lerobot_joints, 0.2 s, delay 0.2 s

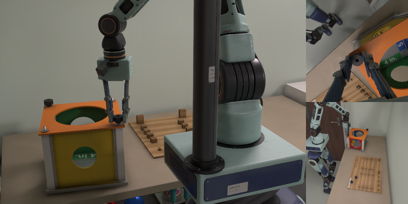R joints 5 19 47 123 -21 45 -100, 345 225 242, 1 0 -100, 43 90 0, 30. Torso joints 437. Base. Camera -800 486 696, 90 -29 -33, -32 -95 -2
{"j1.pos": 5.5, "j2.pos": 19.3, "j3.pos": 47.2, "j4.pos": 122.9, "j5.pos": -21.0, "j6.pos": 45.2, "j7.pos": -99.6, "grip.pos": 22, "t1.pos": 437.4, "forward.pos": 0.0, "left.pos": 0.0, "turn_left.pos": 0.0}

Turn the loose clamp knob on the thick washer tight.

{"j1.pos": -4.8, "j2.pos": 16.5, "j3.pos": 35.0, "j4.pos": 123.0, "j5.pos": -14.8, "j6.pos": 43.8, "j7.pos": -50.5, "grip.pos": 0, "t1.pos": 437.3, "forward.pos": 0.0, "left.pos": 0.0, "turn_left.pos": 0.0}
